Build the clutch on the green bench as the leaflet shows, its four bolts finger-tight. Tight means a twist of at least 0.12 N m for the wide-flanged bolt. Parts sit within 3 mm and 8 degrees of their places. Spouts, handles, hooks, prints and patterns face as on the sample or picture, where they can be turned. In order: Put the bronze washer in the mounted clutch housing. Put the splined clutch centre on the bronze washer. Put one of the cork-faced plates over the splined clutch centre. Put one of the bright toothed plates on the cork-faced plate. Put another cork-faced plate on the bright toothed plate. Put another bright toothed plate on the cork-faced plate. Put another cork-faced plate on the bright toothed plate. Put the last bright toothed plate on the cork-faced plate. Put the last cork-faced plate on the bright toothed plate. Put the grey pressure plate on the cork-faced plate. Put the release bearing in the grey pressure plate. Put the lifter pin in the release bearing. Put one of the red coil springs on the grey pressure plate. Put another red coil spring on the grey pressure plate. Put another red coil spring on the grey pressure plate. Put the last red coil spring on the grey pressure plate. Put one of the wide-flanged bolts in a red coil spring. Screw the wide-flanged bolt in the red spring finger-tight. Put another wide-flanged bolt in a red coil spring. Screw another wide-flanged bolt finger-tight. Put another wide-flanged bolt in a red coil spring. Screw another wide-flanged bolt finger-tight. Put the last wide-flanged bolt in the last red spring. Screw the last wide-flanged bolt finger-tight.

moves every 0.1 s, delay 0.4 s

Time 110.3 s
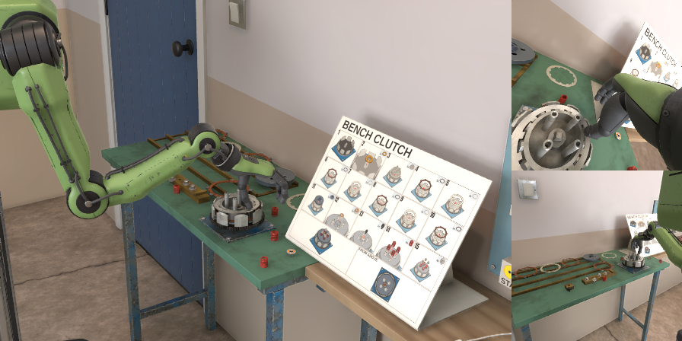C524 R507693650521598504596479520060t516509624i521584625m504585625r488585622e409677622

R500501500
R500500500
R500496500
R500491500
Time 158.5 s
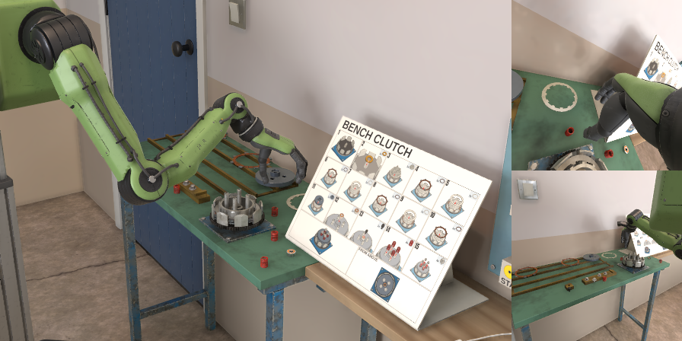C524 R519686668512599500599488500065t515507625i521586625m504586625r487585621e441667617

B500500571
Rt500499500 B500500567
B500500560
B500500548
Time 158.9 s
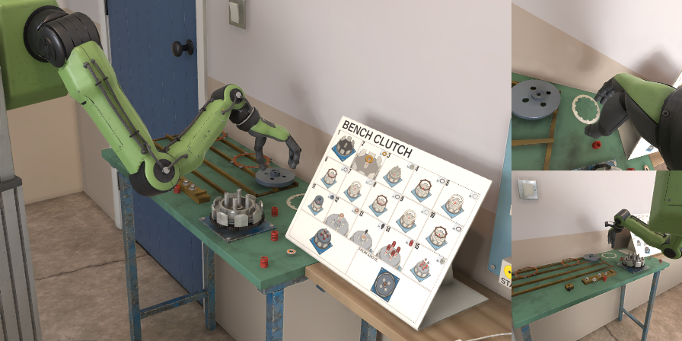C524 R515686693512599502598488515058t515511625i521583625m504584625r487585621e446667630

B500500533
R500500499 B500500516
R500500498
hold
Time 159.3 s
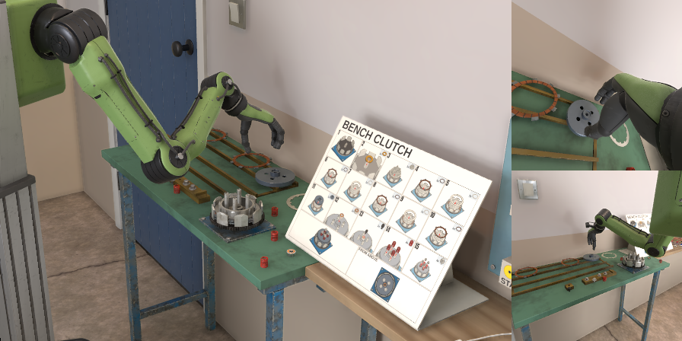C524 R505686723511599504593488534059t515510625i521584625m504584625r487585621e450667648

R500500500
hold
hold
hold
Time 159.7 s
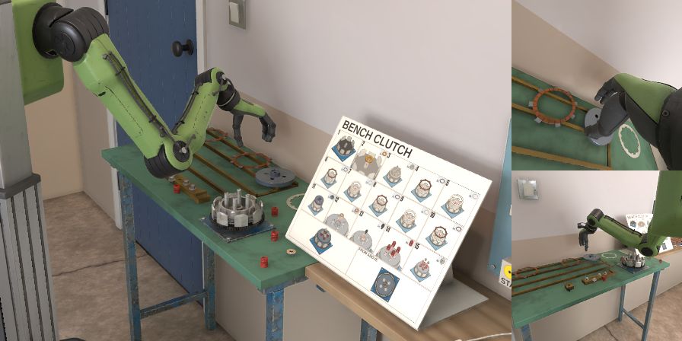C524 R501686732511599505591488540060t515509625i521584625m504584625r487585621e450667653

R500500505500498500500
R499500512500496500500
R499500524500493500500
R498501534500490500500
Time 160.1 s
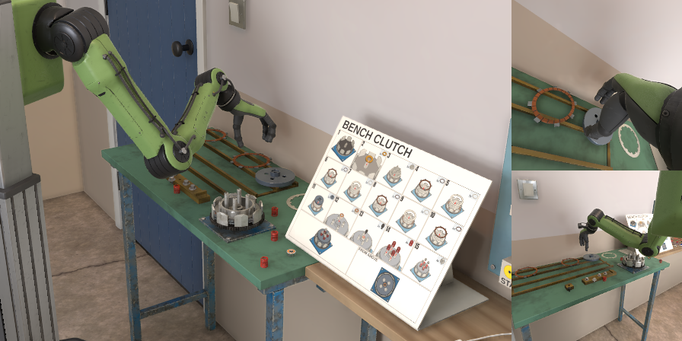C524 R501686731511599505591488540060t515509625i521584625m504584625r487585621e450667653

R498509542500488500500
R498518543500487500500
R498527532500490500500
R499531518501493500500
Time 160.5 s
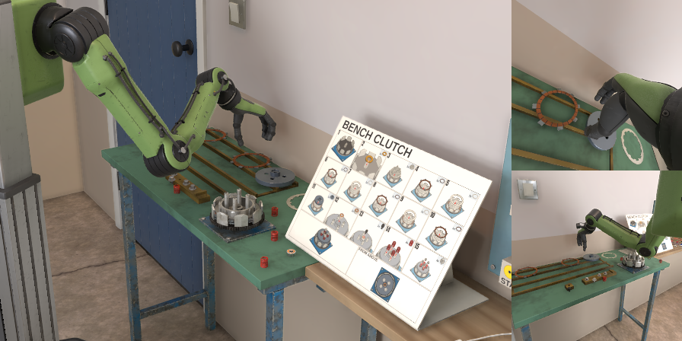C524 R501686736511599505588488545060t515509625i521584625m504584625r487585621e449668658

R499526507501496499500
R499517502
R499508500500499500500
R500503500500500500500
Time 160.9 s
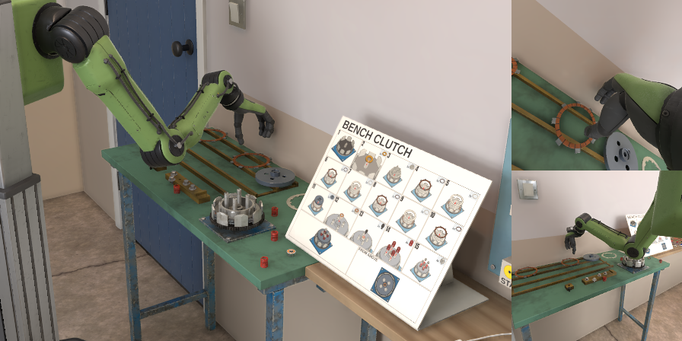C524 R500693753509599506580489559060t515509625i521584625m504584625r487585621e445668671

hold
hold
hold
hold
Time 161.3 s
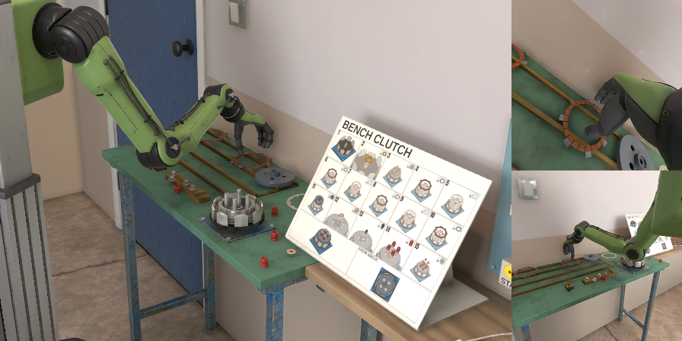C524 R500701755509599507577488562060t515509625i521584625m504584625r487585621e443669671

R500504500
R500509500500499500500
R499513499
R498514499500499500500
R496511497500499500500
R493506496500499500500
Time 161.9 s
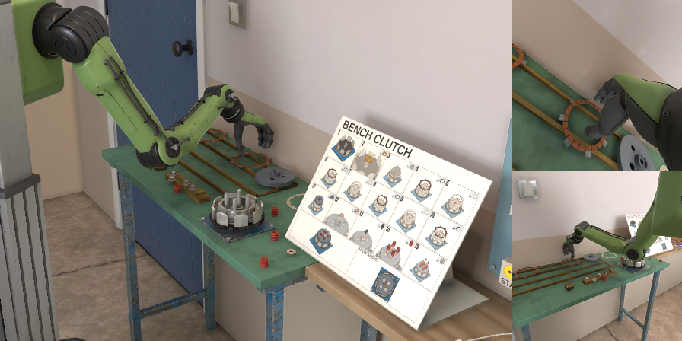C524 R500701755510599508577488562060t515509625i521584625m504584625r487585621e443669671

R491503494500499500500
R491504493500499500500
R492504493500499500500t500496500
R494501496500499500500
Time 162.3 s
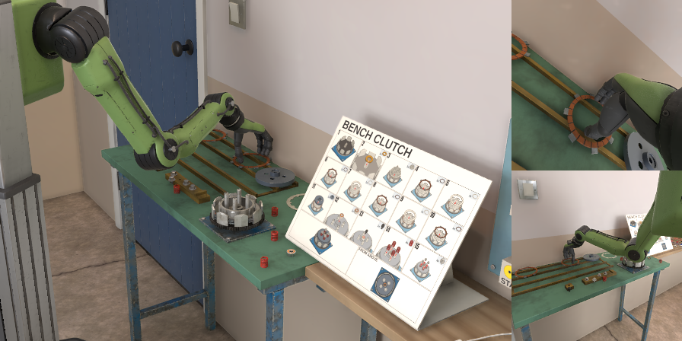C524 R499706754509599508576488564059t515510625i521584625m504584625r487585621e442670670

R497495498t500499500
R500489501500501500500
R503486502
R504487502500501500500
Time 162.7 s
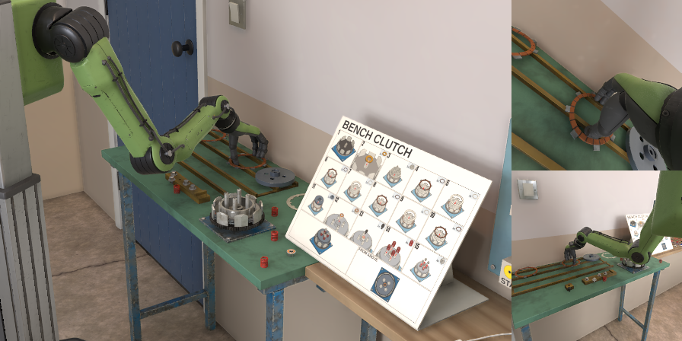C524 R495707752509599508575488565059t515510625i521584625m504584625r487585621e439672666

R502492501500501500500
hold
hold
R500500500
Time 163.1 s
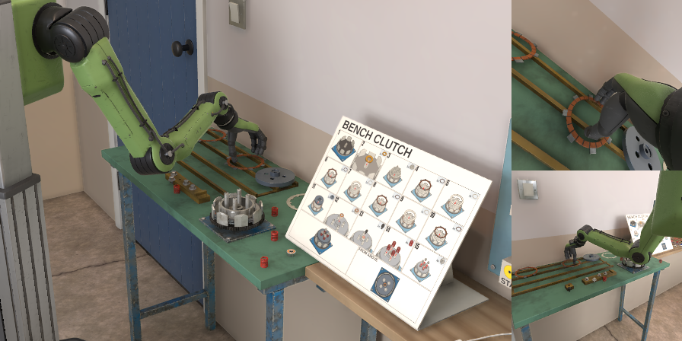C524 R495704752509599508576488564060t515509624i521584625m504584625r487585621e440672667

R500499500t500496500i500505500m500505500r500505500
R500497500t500488500i500513500m500513500r500513500
R499495500499501501500t500480499i500520499m500520500r500520500
R497499499497504505500t500476494i500524494m500523496r500522496
R496505499496506508500t500482493i500517493m500518494r500517495
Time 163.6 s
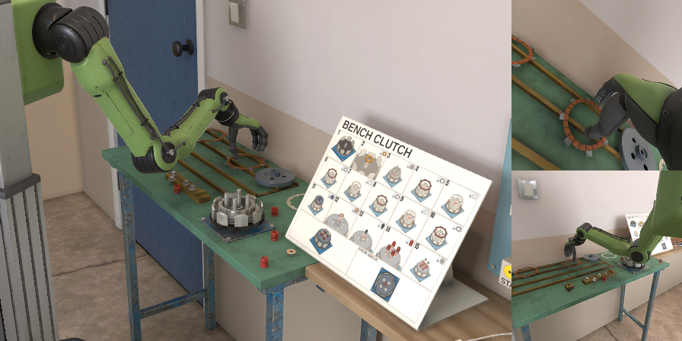C524 R496702752509599508576488564060t515509624i521584625m504584625r487585621e441671667

R496508499496506507500r500510496
R498506499497504505500m500504498
R499503499498502503500
hold
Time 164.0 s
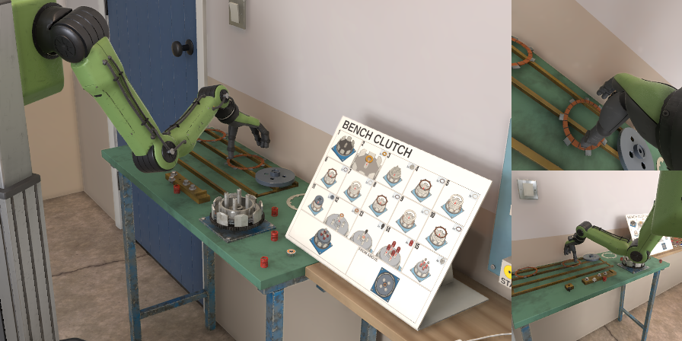C524 R495701752507600506578491562096t515489623i521606624m504605625r487606621e441671668

hold
hold
R500505500
R500510500
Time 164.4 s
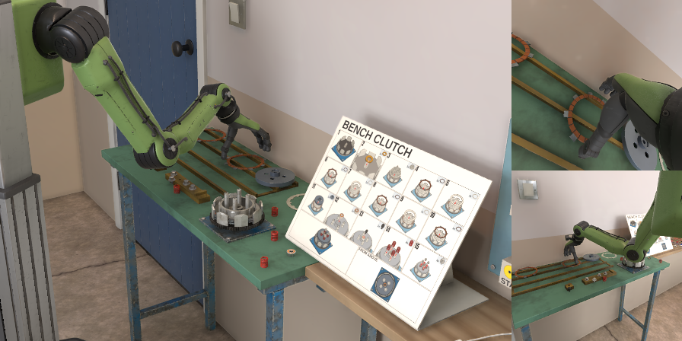C524 R494703751499600501582500557096t515479618i521615619m504615620r487615617e441670672

R500514500500499500500
R500515500
R500514500500499500500
R500510500
hold
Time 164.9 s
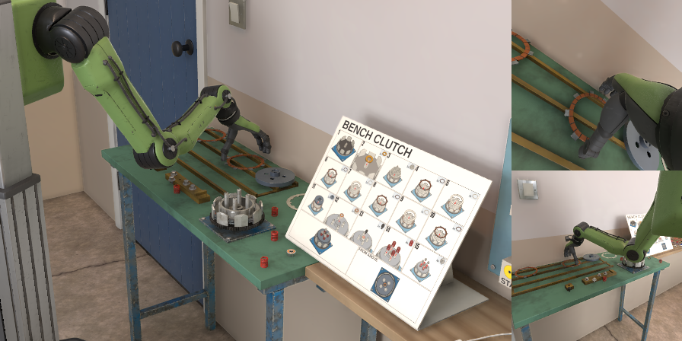C524 R494705751499600501582500557096t515479618i521615619m504615620r487616617e441670672

hold
hold
hold
Rt502501501
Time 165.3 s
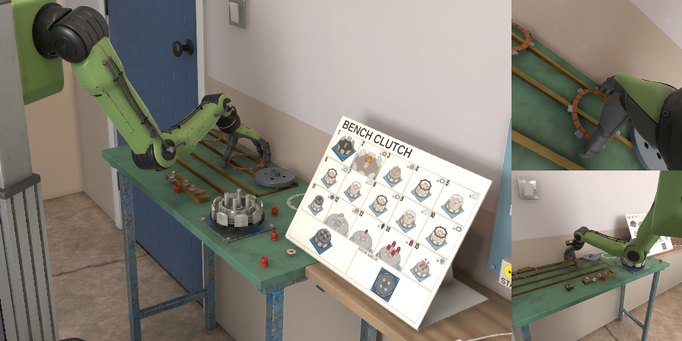C524 R494711751499600501581500558096t515479618i521615619m504615620r487616617e440671671

Rt502504502
Rt502505502
Rt500503501
Rt500505502
Rt500505502
Rt500505502
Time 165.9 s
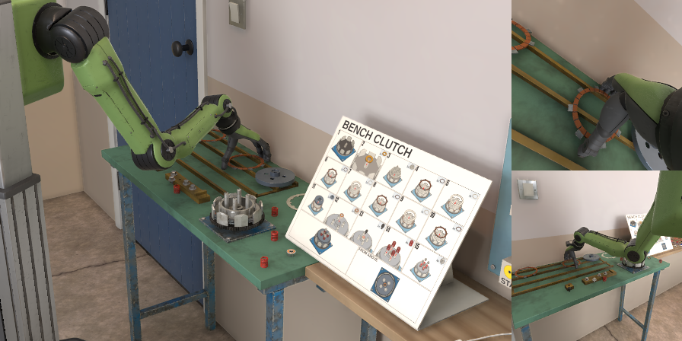C524 R494711751499600501581500558096t516481619i521615619m504615620r487616617e440671671

Rt500505502
Rt500507502
Rt500507501
Rt499507501
Rt499507501
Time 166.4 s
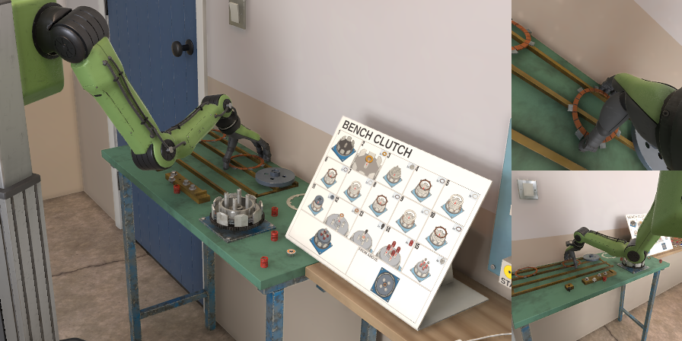C524 R494711751499600501581500558096t516487621i521615619m504615620r487616617e440671671

Rt499507501i501499501m500499501r500499501
Rt499507501i501497501m499497501r500497501
Rt499507501i502497501
Rm499497501
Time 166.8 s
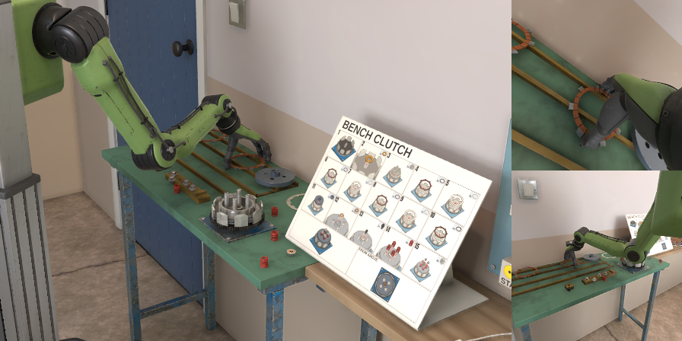C524 R494711751499600501581500558096t517493623i521615619m504615620r487617616e440671671

Rt500505501m500497501r500498501
Ri500499501
Ri499499501
Rt500506501r501498501
hold
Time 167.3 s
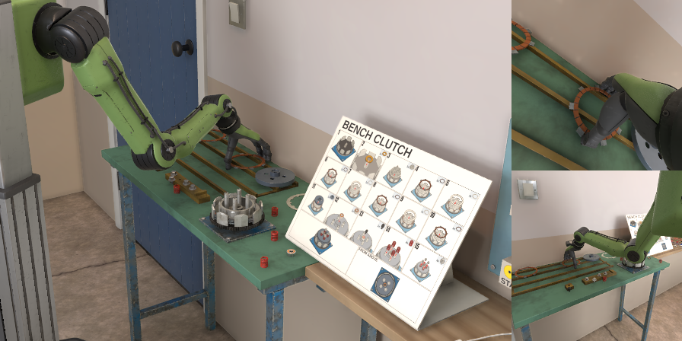C524 R494711751499600501581501558096t516495623i523614619m503613621r486618616e440671671

hold
R500499500
R500497500
R500493500
R500490499
R500490499500501500500
R500491500
R500494501
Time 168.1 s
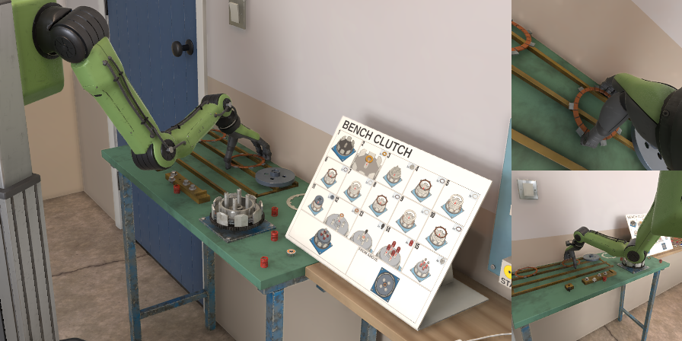C524 R494710751499600501581500558096t516495623i522614619m503613621r487618616e440671671

hold
hold
R500497499
R500493499500501500500
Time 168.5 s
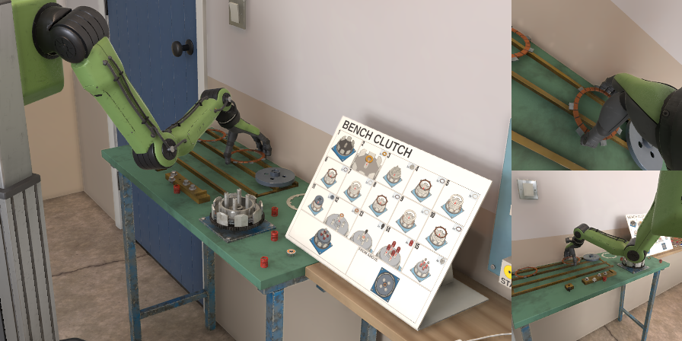C524 R494706751499600501582500557096t516495623i522614619m503613621r487618616e441670671

R500487500
R498482500501501500500
R492475497501501500500
R483469493
R471471488500498501500
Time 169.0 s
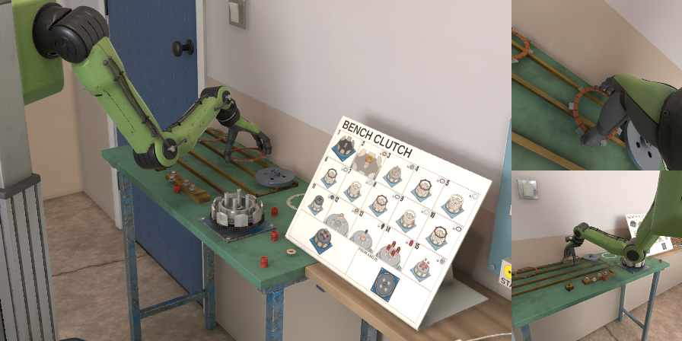C524 R494705751499600501582500557096t516495623i522614619m503613621r487618616e441670671

R461478484500495501500
R455487482500492501500
R453494482500491501500
R457499483500491501500
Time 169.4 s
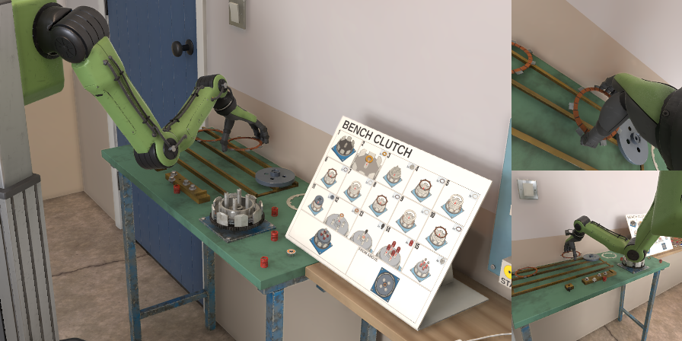C524 R490695750499600502583499556096t516495623i522614619m503613621r487618616e441670671

R463500486500491501500
R474501491500493501500
R484501495500496501500
R492501498
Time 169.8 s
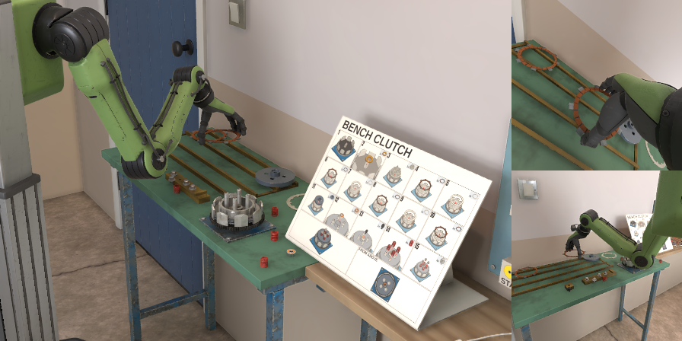C524 R473688742498600503577500563096t517495623i522615619m503613621r487618616e433675664

R497500500
hold
hold
B500500497
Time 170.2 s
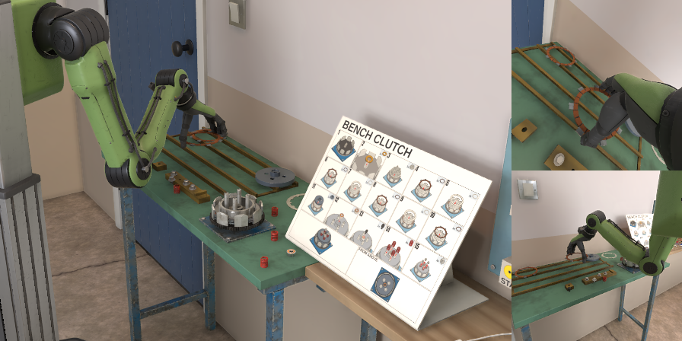C524 R462688737497600503571500571096t517495623i522614619m503613621r487618616e425678659

B500500489
B500500476
R501500499 B500500462
B500500450
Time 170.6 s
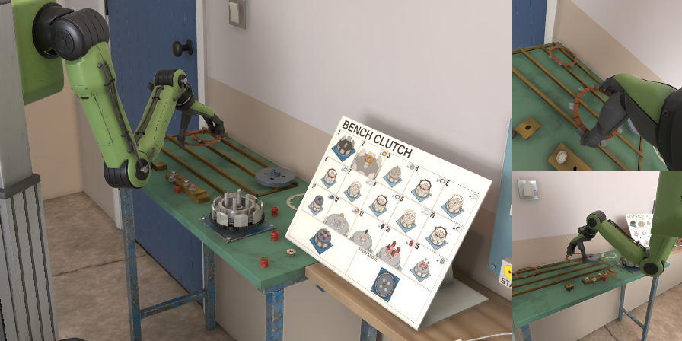C524 R461688737497600503571500571096t517495623i522615619m503613621r487618616e425678659

B500500440
B500500432
B500500427
R500500499 B500500423
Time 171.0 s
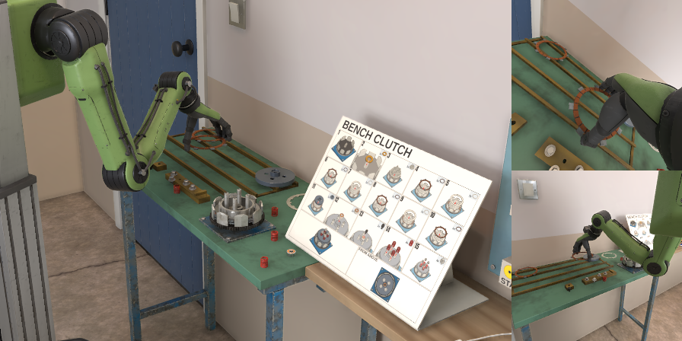C524 R467688729497600503576500565096t517495623i522615619m503613621r487618616e425678655

B500500421
B500500421
B500500424
B500500430
